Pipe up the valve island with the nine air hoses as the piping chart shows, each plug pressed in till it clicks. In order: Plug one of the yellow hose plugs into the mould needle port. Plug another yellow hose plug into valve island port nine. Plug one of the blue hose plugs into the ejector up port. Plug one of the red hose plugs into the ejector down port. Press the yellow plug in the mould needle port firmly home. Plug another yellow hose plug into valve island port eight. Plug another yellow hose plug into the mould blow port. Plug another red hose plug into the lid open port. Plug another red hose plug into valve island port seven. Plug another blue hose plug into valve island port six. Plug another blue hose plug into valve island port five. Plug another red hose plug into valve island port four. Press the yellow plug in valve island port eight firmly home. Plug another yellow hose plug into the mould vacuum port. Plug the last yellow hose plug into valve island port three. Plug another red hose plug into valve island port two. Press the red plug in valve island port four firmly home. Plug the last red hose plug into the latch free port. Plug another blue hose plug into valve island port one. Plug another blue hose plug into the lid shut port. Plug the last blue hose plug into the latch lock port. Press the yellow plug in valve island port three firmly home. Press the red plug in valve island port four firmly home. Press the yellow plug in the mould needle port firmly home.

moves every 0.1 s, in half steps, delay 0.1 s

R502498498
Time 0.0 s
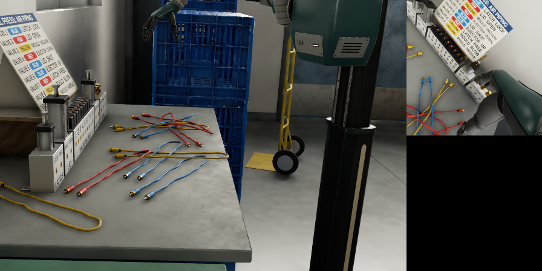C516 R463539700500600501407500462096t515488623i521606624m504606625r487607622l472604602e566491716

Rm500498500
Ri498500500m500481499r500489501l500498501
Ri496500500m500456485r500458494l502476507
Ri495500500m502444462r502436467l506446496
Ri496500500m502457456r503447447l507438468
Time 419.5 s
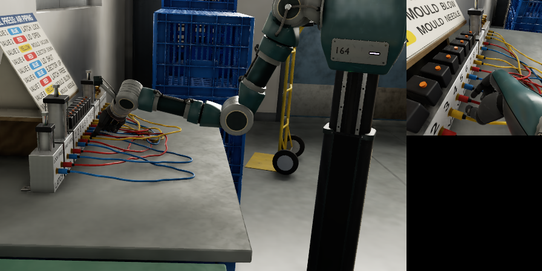C516 R417608615443582498496500600008t515531624i515563625m506543574r490541565l478539558e529580584

R508498502r500499501
R510498502
R510492502
R510480500
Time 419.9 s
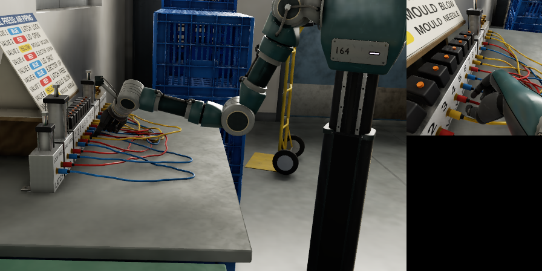C516 R418608615443582498496500600007t515531624i515562625m506543574r490540566l479539560e530581585

R512460501e500500510
R518438501e499498512
R516438501
R510462500
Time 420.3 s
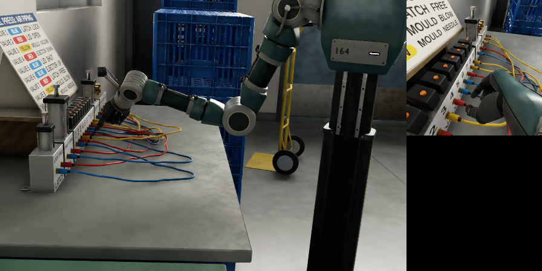C516 R420599616443582498496500600007t515531624i515562625m506543575r490540566l479539560e531581586

hold
hold
hold
hold
B497498500
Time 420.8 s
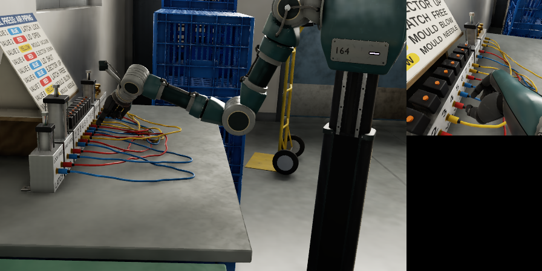C516 R421597616443582498496500600007t515531624i515562625m506543575r490540566l479539560e531581586

B489494500
B477488500
B464482501
B454476501
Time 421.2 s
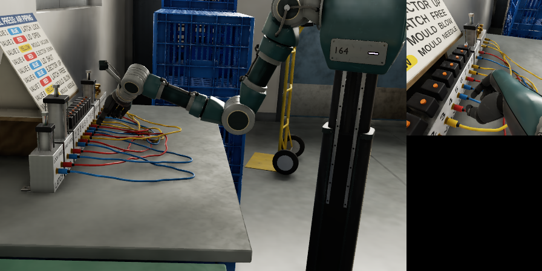C516 R421597619443582498496500600007t515531624i515562625m506543575r490540566l479539560e530581590

B446471501
B441469500
B438468501
B440469501
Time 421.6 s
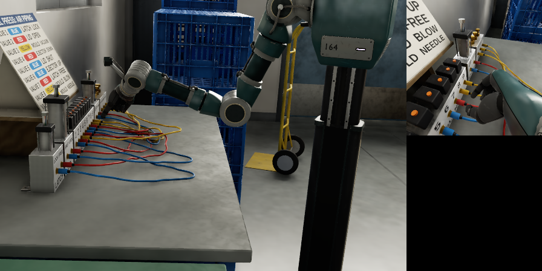C516 R420597643443582498496500600007t515531624i515562625m506543575r490540566l479539560e529581613

B444470501
B451474501
B459479501
B471485501
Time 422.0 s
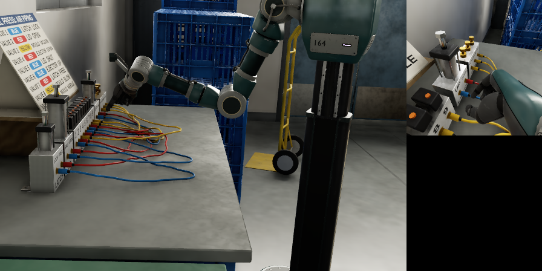C516 R419597668443582497495500600007t515531624i515562625m506543575r490540566l479539560e528581639

B483491500
hold
hold
hold
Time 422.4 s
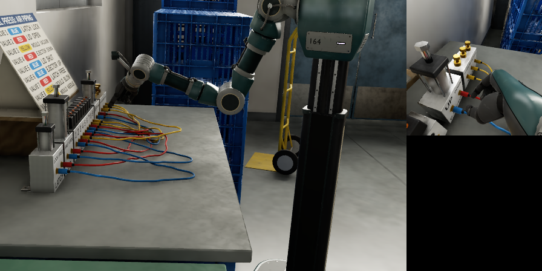C516 R418597678443582497495500600007t515531624i515562625m506543575r490540566l479539560e528581648

hold
hold
hold
hold
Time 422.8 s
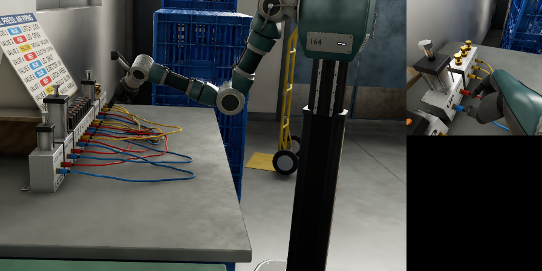C516 R418597676443582497495500600007t515531624i515562625m506543575r490540566l479539560e528581648

hold
hold
R503498524
R504498552
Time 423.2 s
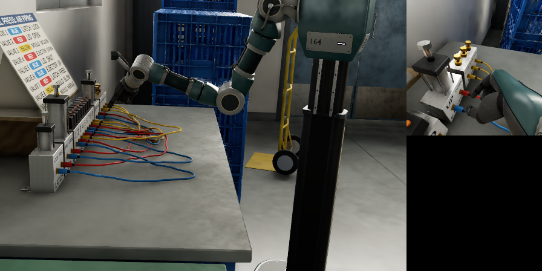C516 R418597677443582497495500600007t515531624i515562625m506543575r490540566l479539560e528581648

R504496582
R505494598
R505494612e495482560
R506496618e493478564
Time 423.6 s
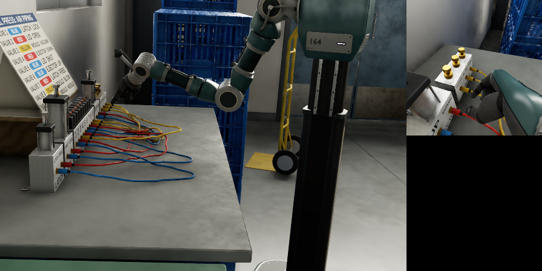C516 R419597694443582497495500600007t515531624i515562625m506543575r490540566l479539560e528579654

R504494618e491474564
R505494612e489472558
R501498600e486470551
R498506584
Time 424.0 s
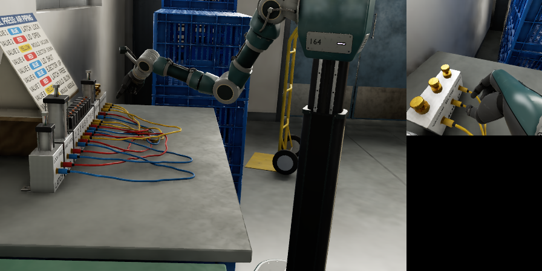C516 R419596717443582497495500600007t515531624i515562625m506543575r490540566l479539560e527575667

R489518554
R481526525
R486522505
hold
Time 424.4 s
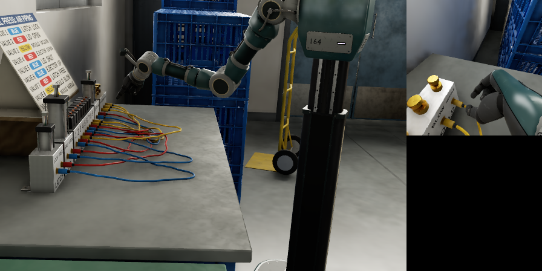C516 R416600727443582497495500600007t515531624i515562625m506543575r490540566l479539560e524571672

R502500498500502500500
hold
hold
R498508496
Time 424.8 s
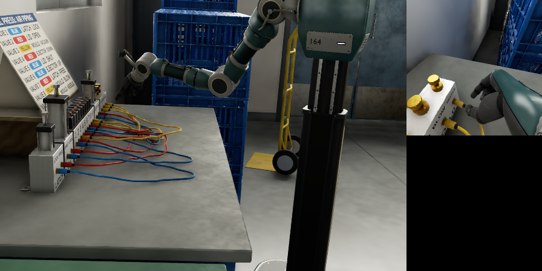C516 R416601727443582497496500600007t515531624i515562625m506543575r490540566l479539560e523570672

R494518496
R490528496
R488530495
R488528495
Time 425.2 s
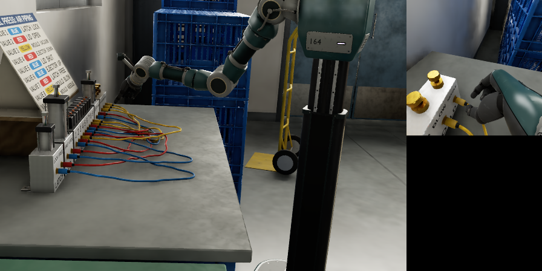C516 R414605727443582497496500600007t515531624i515562625m506543575r490540566l479539560e522570671

R490520496
R496510498
R500502498
hold
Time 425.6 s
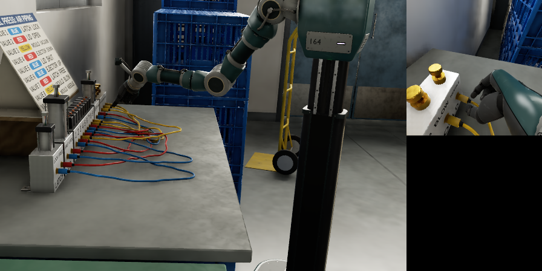C516 R413609726443582497496500600007t515531624i515562625m506543575r490540566l479539560e519569670

hold
Rt500505500i501496500
hold
Rt500505500i500496500
Rt500505500i500496500
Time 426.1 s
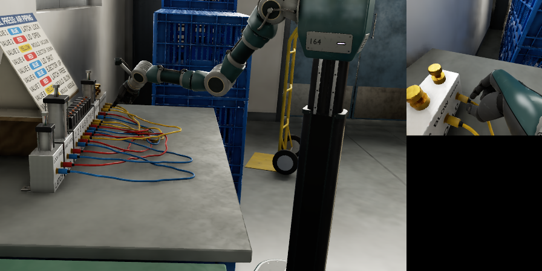C516 R413609727443582497496500600001t515535624i516559625m506543575r490540566l479539560e519569670

Rt500504500i500496500
Rt499500500i501495500
hold
Rt501512496i502489496m500500499r500500499l500500499
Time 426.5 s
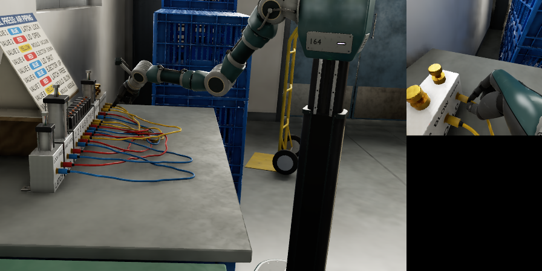C516 R413608726443582498496500600000t515536625i516556626m506543575r490540566l479539560e519569670

Rt502522492i503482492m500500497r500500497l500500497
Rt502519493i503485493
Rt502519493i503484493m500500497r500500497l501500497
Rm500500497r500500497l501501497
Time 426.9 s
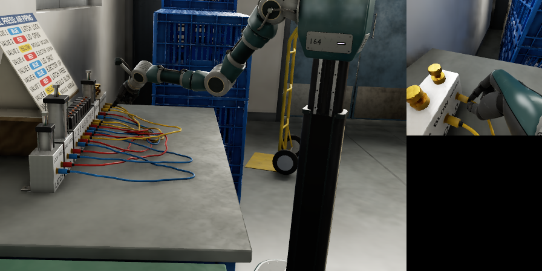C516 R413609727443582498496500600000t515538624i518555626m506543572r490540563l479539557e519569670

R500498498t501520493i501481492m500500497
Rt502523491i502479490m500500497r500500497l500500498
R498498498t502525489i503476488m500500497r500501497l500500498
R496498498t504526489m500500497l500500498
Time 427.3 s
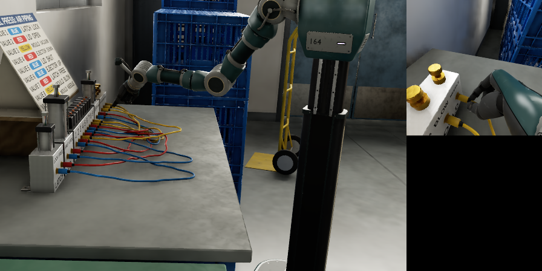C516 R413609726443582498496500600000t514538624i516556626m506544568r490540560l479540554e519569670

R492496498i505475488m500500497r500501497l500501498
R490496496t504529487i505473486m500500497r500501498l500501498
R488496495m500500497
R486494493m500501498r500501499l500501499
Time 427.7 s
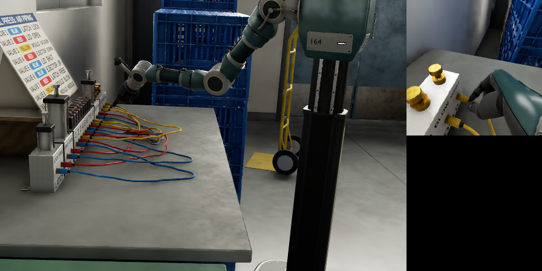C516 R412609727444583498496500600000t514539624i516556625m506544565r490541557l478541552e518568670

R484494493i505472486r500501499
Rm500501499
Rr499501499
hold
hold
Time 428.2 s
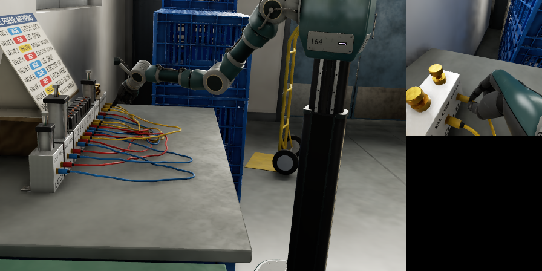C516 R412609727444583498497501600000t514539624i516556626m506545563r490543556l478542551e517568670

R488492495
R486490495
R486488495
R486488493
hold
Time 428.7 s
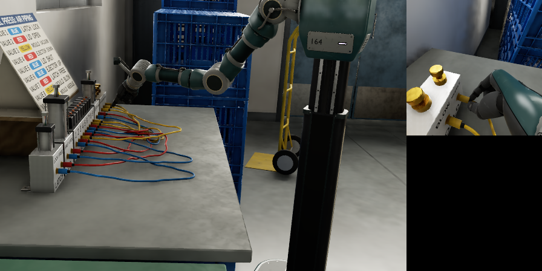C516 R412608727444583498497501600000t514539624i516556626m506545563r489543556l478542551e517568670

R486492493
hold
hold
R486490493
R484490493
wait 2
R490492496
R496494496
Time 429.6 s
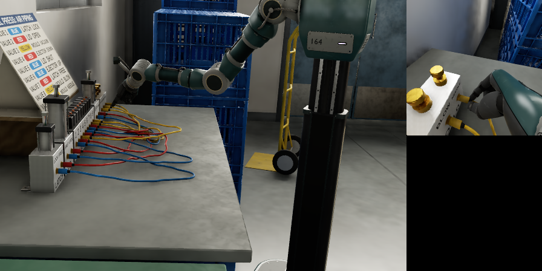C516 R412608727445583498497501600000t514539624i516556626m506545563r489543556l478542551e517568670

R500496498
R504498498
hold
R500498496
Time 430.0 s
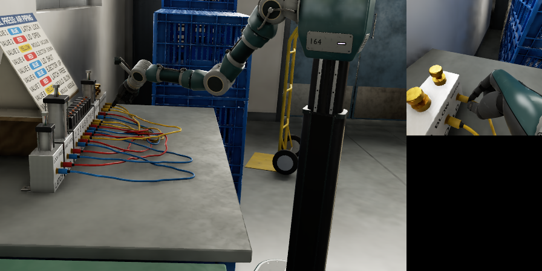C516 R412608727444583498496500600000t515539624i516556626m506545563r489543556l478542551e518569670

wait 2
Rt503525489i504475488m500500501r500500501
R500498498t502509495i502491495m500500502r500499504l501499503
Rt500490499i499509499m500500506r501498509l501498507
Rt500483500i498515500m500499506r500499506l501498505
Rt500481501i498517500m500499505
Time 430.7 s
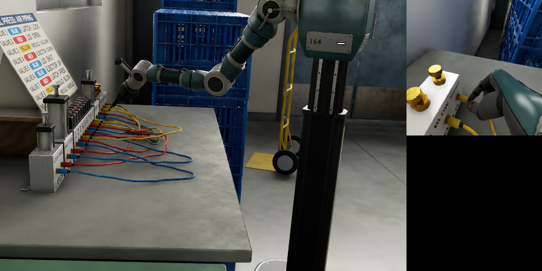C516 R412608727443582497496500600000t515538623i517557625m506545565r490541560l479541554e519569670

Rt500488501i499510501m500500503r500500502l500500502
Rt500496500m500500502r500499503
Rt500501500i500499500m500500504
R504498498m500499504l500500501
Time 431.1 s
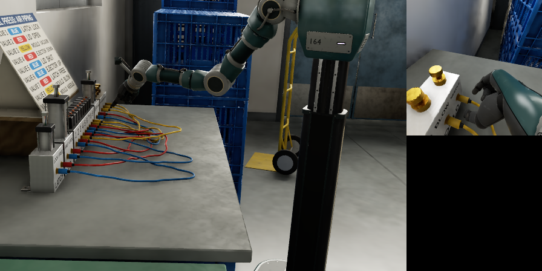C516 R412608727443582497496500600023t515521624i515573626m507544571r490541565l479540558e519569670

R506498498m500500502
R510488498m500500501
R516468501
R534454502
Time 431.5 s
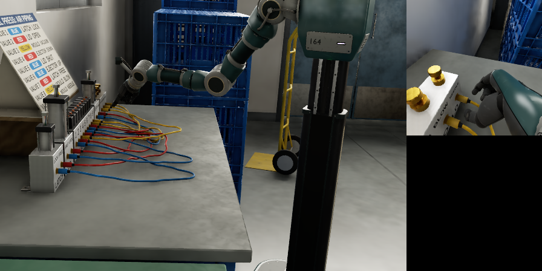C516 R413608727443582497496500600020t515522624i515571625m507544574r490540566l478540559e520569670

R560452499e551520512
R584456498
R594460496
R598464495
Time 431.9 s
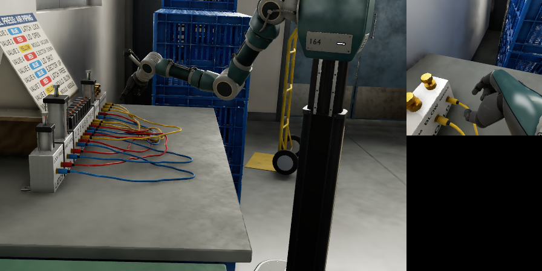C516 R423599727443582498496500600020t515522624i515571625m507544574r490540566l478540559e530573672

R598466495500500500500
R594466494e576514502
R584470496e568510503
R570474495e556506503
